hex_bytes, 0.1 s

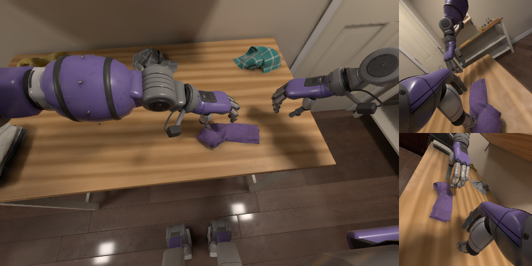R 267 425 293, 0 100 -1, -89 0 45, 29, tips 15 25 124, 21 69 125, 4 69 125, -12 70 121. L 60 419 249, 20 98 6, -94 21 -26, 60, tips 15 -9 125, 21 -84 125, 4 -84 125, -12 -85 122. Base. Head -6 63. Camera 1302, 0 89 45, 100 0 0

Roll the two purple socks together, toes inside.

800800800800800800B188008008008008008008008008008008008007E38907CA8107EF7945F9800800800800800800800800800800800800800800800800800
